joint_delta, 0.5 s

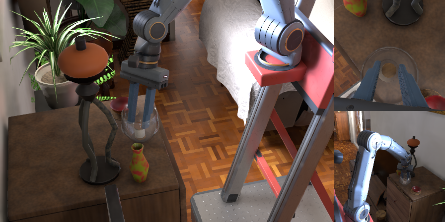R joints -23 12 114 11 37 -30, 560 250 64, 23 22 -95, 71 -70 1, 37. Torso joints 634. Camera 720 1493 1014, -15 -79 -59, -97 22 -4

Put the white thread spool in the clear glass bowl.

R520405496512574486500
